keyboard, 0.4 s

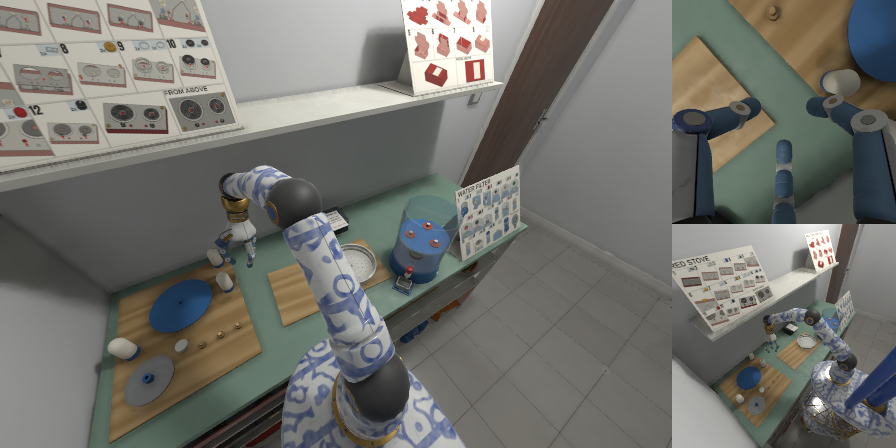R -305 597 459, -7 96 -28, -73 15 67, 50, tips 0 -33 146, 29 16 147, -29 17 146. Base. Camera 1622, 0 69 73, 100 0 0

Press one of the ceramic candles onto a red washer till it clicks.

> a80 f21 s10 k1 e5
